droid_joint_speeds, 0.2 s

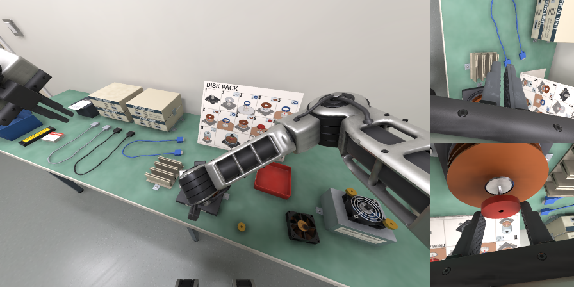R joints 83 4 -112 112 -141 86 -65, 387 43 111, 61 4 -79, -7 100 0, 48. L joints 110 86 -86 126 87 -87 -75, 399 351 344, 48 0 -88, 80 -41 44, 6. Torso joints 461. Base. Head 0 46. Camera 121 0 534, 70 0 -72, 0 -100 0

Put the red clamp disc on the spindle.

[-0.04, -0.03, -0.04, -0.06, -0.04, -0.02, 0.01, 0.65, 0.00, 0.00, 0.00, 0.00, 0.00, 0.00, -0.01, 0.93, 0.000, 0.000, 0.000, 0.00, 0.00, 0.00]
